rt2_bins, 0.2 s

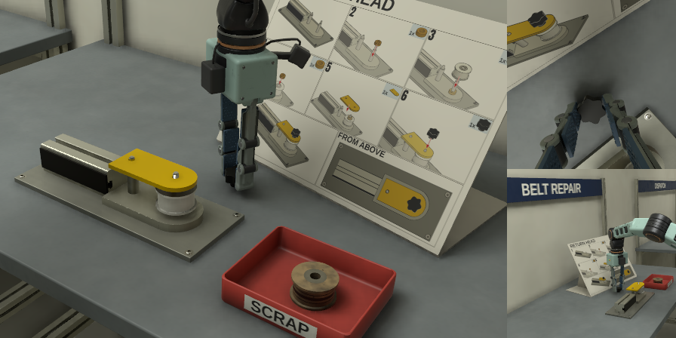R 604 -60 35, 1 0 -100, -43 -90 0, 34. Camera -69 -547 504, 72 49 -49, 58 -81 5

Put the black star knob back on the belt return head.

0 120 129 146 128 128 130 255
